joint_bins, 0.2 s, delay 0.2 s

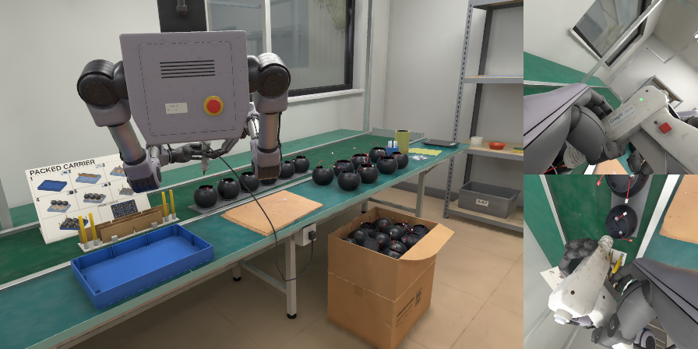R joints 22 2 102 72 -107 121, 504 -42 315, -7 98 20, -1 20 -98, 73, tips 15 2 124, 24 90 126, 5 90 125, -15 91 122, -37 90 109. L joints 22 -8 82 74 -68 9, 568 -41 264, -25 -96 -11, -96 26 -8, 39, tips 15 -17 125, 23 -71 125, 5 -71 126, -13 -67 122, -32 -65 108. Torso joints 540. Base. Camera -950 -2 605, 94 -18 -29, -20 -98 -4

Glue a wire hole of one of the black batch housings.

131 128 111 125 132 113 164 128 132 128 128 126 128 128 125 128 128 125 128 129 124 128 135 131 106 137 132 112 63 128 128 128 128 128 128 128 128 128 128 128 128 128 128 128 128 128 128 128
